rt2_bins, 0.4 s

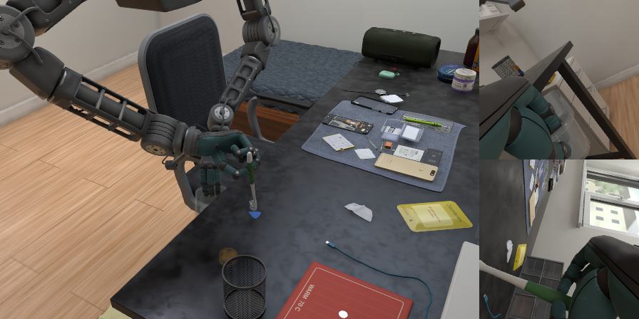R 386 -344 903, 89 -27 -38, 36 92 17, 3, tips 18 34 106, 19 58 108, 6 45 64, -11 43 57. L 188 -214 698, 13 -36 -92, -30 87 -38, 0, tips 15 -39 124, 20 -54 125, 4 -51 125, -12 -50 122. Base. Camera 725 -1093 1467, -37 75 -54, 90 43 -2

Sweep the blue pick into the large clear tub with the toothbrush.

0 123 139 125 104 75 134 255 128 128 128 128 128 128 128 128 128 128 128 128 129 128 128 128 127 128 255 128 128 128 128 128 128 128 128 128 128 128 128 128 128 128
